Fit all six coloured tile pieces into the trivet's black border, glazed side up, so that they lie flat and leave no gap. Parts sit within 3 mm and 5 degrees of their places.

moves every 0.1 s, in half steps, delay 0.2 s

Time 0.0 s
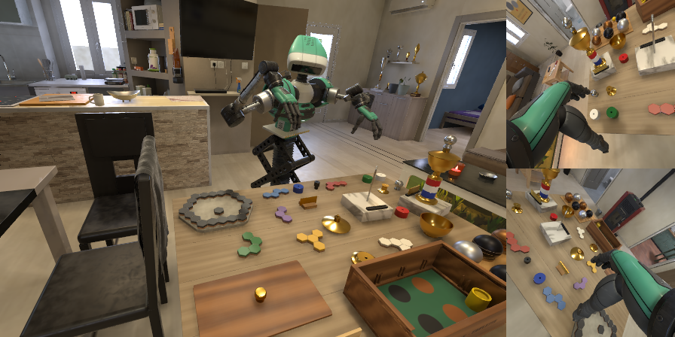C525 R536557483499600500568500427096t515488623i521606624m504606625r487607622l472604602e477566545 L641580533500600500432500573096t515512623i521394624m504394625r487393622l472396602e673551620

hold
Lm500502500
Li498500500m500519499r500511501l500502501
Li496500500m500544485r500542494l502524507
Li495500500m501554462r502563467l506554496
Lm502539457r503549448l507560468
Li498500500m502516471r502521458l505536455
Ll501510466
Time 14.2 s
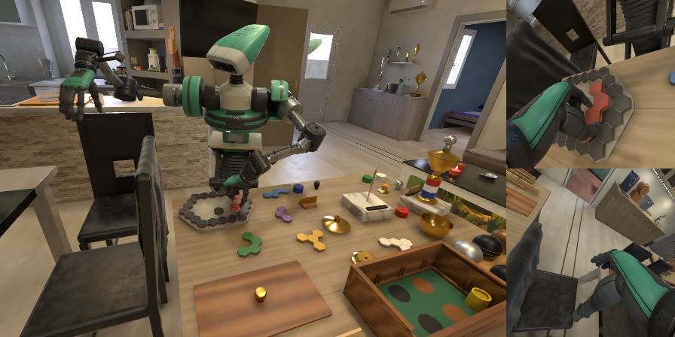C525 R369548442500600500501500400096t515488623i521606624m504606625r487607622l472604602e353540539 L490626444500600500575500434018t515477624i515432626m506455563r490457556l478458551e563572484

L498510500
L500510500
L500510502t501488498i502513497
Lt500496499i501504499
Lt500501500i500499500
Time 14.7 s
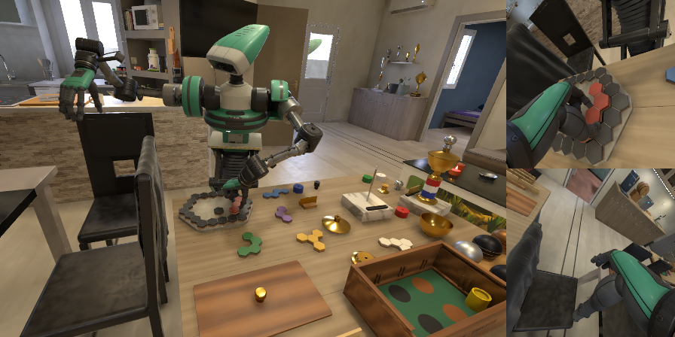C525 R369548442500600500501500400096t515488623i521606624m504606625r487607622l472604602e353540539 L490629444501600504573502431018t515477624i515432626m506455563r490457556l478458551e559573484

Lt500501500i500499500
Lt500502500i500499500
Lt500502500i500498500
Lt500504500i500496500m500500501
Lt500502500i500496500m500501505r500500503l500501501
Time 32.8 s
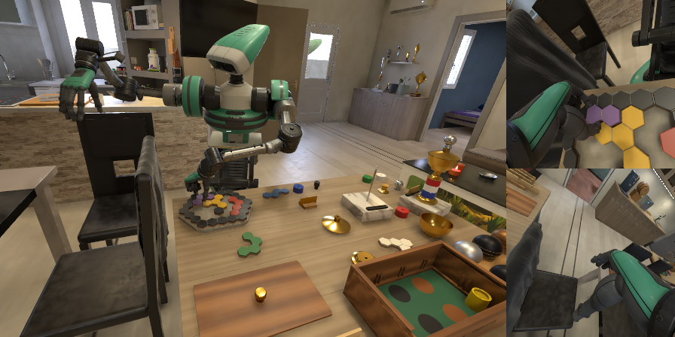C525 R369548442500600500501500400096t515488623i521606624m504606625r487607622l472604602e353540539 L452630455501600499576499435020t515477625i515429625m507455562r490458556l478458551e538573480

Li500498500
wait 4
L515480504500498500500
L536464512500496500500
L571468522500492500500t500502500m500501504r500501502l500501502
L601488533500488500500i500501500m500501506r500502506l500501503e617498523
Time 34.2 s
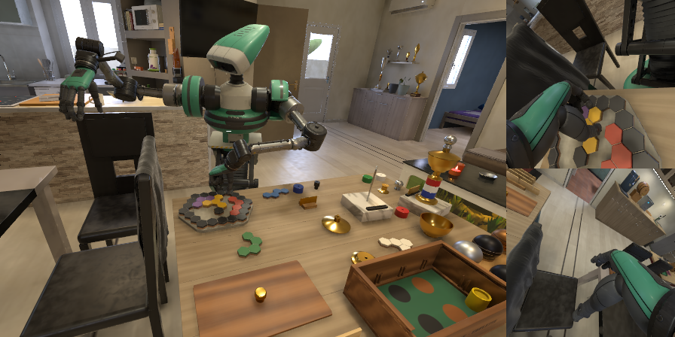C525 R369548442500600500501500400096t515488623i521606624m504606625r487607622l472604602e353540539 L477625463500600499582499443024t514480625i515426625m507456570r490460562l478460555e567571487

L623502540502486500500r500500502l500500502e597476588
L622500538500486500500m500500501r500500502
L620502539501484498500
L614500536501486498500l500500501
L603502533502488500500
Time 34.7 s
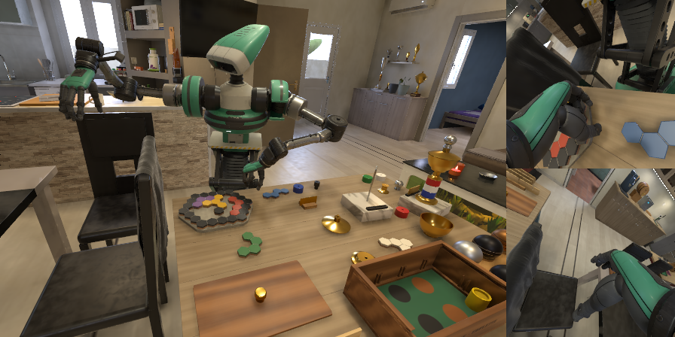C525 R369548442500600500501500400096t515488623i521606624m504606625r487607622l472604602e353540539 L508625473499600499589500454024t514480625i515425625m507457574r490460565l479461559e594566508

L578510524500492500500
L551518516502494500500
L526514506
L509506502
hold
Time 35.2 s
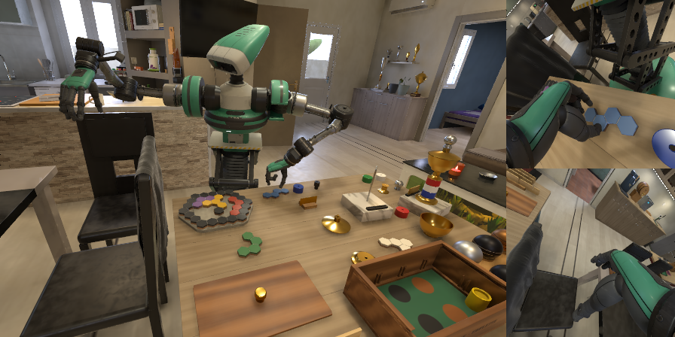C525 R369548442500600500501500400096t515488623i521606624m504606625r487607622l472604602e353540539 L530627481500600499593500463024t515480625i515425625m507457574r490460566l478461560e606558528

hold
hold
L502514500
L502528500500502500500
L502534500
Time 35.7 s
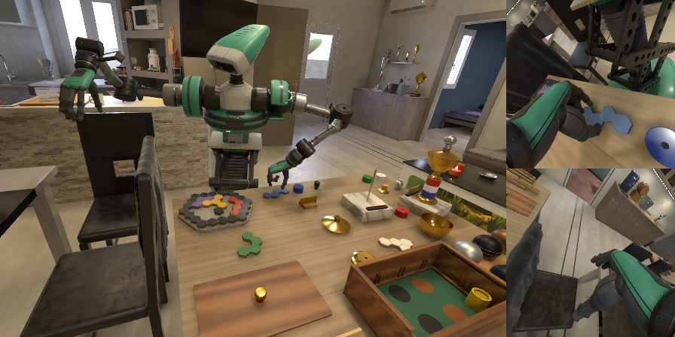C525 R369548442500600500501500400096t515488623i521606624m504606625r487607622l472604602e353540539 L531627481500600500593500463024t515480625i515425625m507457574r490460566l478461560e606558528

L502530501500502500500
L502524500
L500518500
L498510500
hold
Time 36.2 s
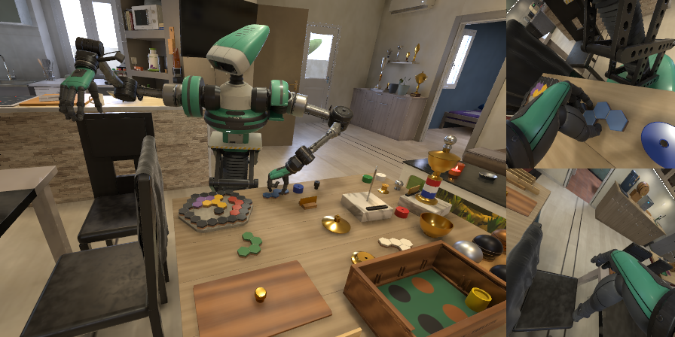C525 R369548442500600500501500400096t515488623i521606624m504606625r487607622l472604602e353540539 L532635481500600500593500462024t515480625i515425625m507457574r490460566l478461560e605560527

hold
Lt501496500i500502500
Lt501491500i500508500
Lt500487500i500511500
Lt500488500i500511500
Lt500495499
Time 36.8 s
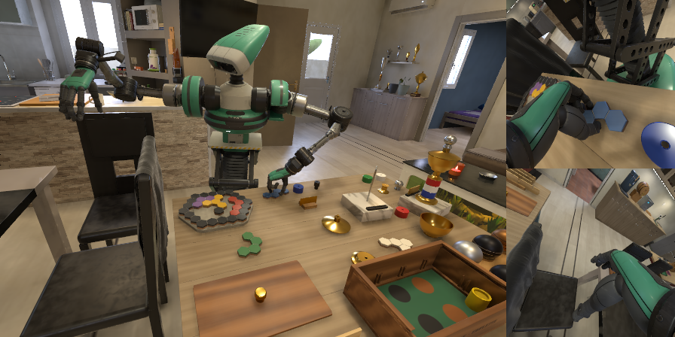C525 R369548442500600500501500400096t515488623i521606624m504606625r487607622l472604602e353540539 L531636481500600500593500462016t515474625i515430625m507457574r490460566l478461560e605561527

Li500502499
Lt500491497i501508497m500500498r500500498l501500498
Lt501485495i502513495m500500497r500500497
Lt501484495i502515495m500500497r500500497l501500497
Lt502484495m500500497r500500497
Lt502487497i502512497m500500497r500500497l501500497
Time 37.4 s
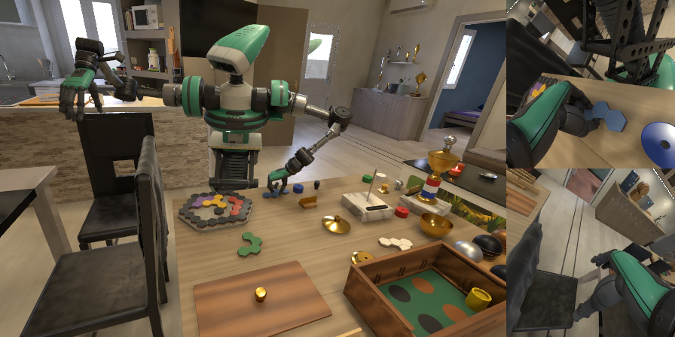C525 R369548442500600500501500400096t515488623i521606624m504606625r487607622l472604602e353540539 L531636481500600500593500462007t515469624i515436625m507456573r490460564l479461558e605561527

Lt501492498i501507498m500500497r500500497
Lt501494499i501506499m500500497r500500497l500500498
Lm500500497l500499498
L493484498500496500500m500500497r500499498
L481458490500486500500t501493498l500499499
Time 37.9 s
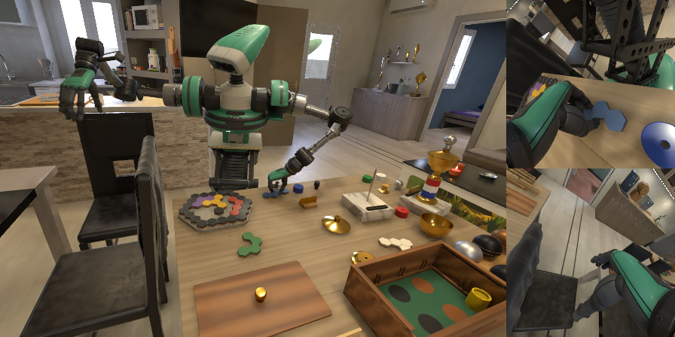C525 R369548442500600500501500400096t515488623i521606624m504606625r487607622l472604602e353540539 L531636481500600500593500462008t515469624i515436625m507456568r490460560l479461554e605561527

L455442476498466500500
L424446459498444500500m500499499r499498499l500499499e492494475
L399460446500428500500t500492498i501508498
L387478439500422500500t500490497i501510497m500499499l500499499
L382492438500422502500t501489497i502511497r500499499
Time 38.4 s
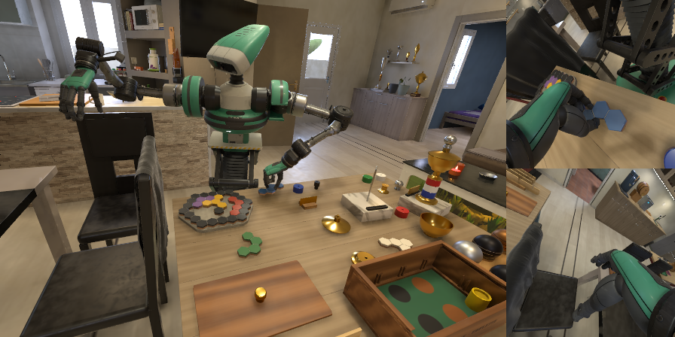C525 R369548442500600500501500400096t515488623i521606624m504606625r487607622l472604602e353540539 L523627476500600500599500483008t515469624i515436625m507456565r490459558l479460552e605560525

L382496436499422502500t502487496i502513496m500500499
L384496437499422502500t502486495i502514495r500499499
L389498440496424501500t502485495i502515495
L406502451496436501500
L431512463496454501500
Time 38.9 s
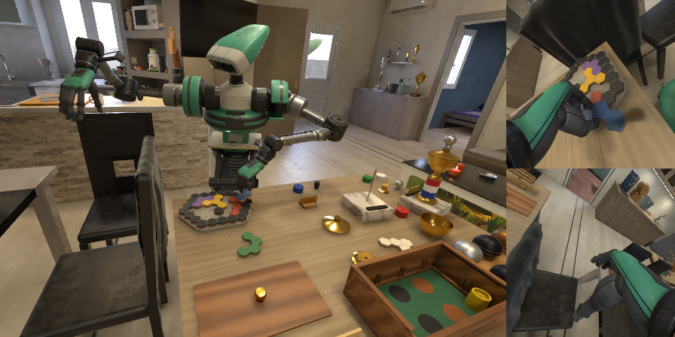C525 R369548442500600500501500400096t515488623i521606624m504606625r487607622l472604602e353540539 L495624461501600501588499548007t515468624i515436625m507455563r490457557l478459551e592568506

L462516478498472500500
L486512491
L498502499
L500498500498500500500
hold
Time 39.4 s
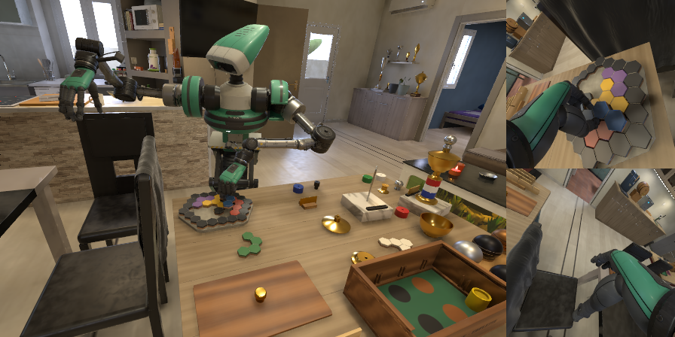C525 R369548442500600500501500400096t515488623i521606624m504606625r487607622l472604602e353540539 L479627452500600500565500576007t515468624i515436625m507455563r490457556l478458551e577577496

hold
hold
L502500501
L502502501
L502504501499500502500
L500508502
